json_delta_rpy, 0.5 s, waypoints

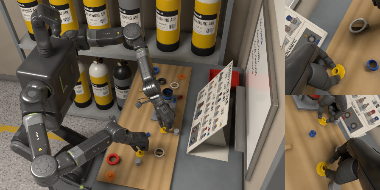R 477 -190 878, 0 0 -100, 81 59 0, 6, tips 15 31 125, 15 62 126, 7 44 74, -10 40 66, -22 39 59. L 566 -29 852, 0 1 -100, -81 59 1, 9, tips 15 -29 125, 16 -61 126, 6 -44 73, -10 -40 64, -22 -39 58. Base. Camera 735 -979 2049, -19 68 -70, 97 23 -5

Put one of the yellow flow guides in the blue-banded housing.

{"right": {"position": {"x": -0.2, "y": 0.0, "z": 0.2}, "thumb": {"thumb_x": -0.1, "thumb_y": 0.2, "thumb_z": 0.0}, "index": {"index_x": -0.3, "index_y": 0.5, "index_z": -0.1}, "middle": {"middle_x": -0.1, "middle_y": 0.1, "middle_z": -0.4}, "ring": {"ring_x": 0.0, "ring_y": 0.1, "ring_z": -0.6}, "little": {"little_x": 0.2, "little_y": 0.0, "little_z": 0.0}}, "left": {"position": {"x": -2.6, "y": 27.6, "z": 68.2}, "rotation": {"roll": 0.0, "pitch": -0.1, "yaw": 0.0}, "grip": 0.00, "thumb": {"thumb_x": -0.1, "thumb_y": -3.8, "thumb_z": -1.0}, "index": {"index_x": 0.7, "index_y": 3.8, "index_z": -0.8}, "middle": {"middle_x": 0.0, "middle_y": 0.1, "middle_z": -0.7}, "ring": {"ring_x": 0.0, "ring_y": -1.0, "ring_z": -0.8}, "little": {"little_x": 0.2, "little_y": 0.1, "little_z": 0.1}}}
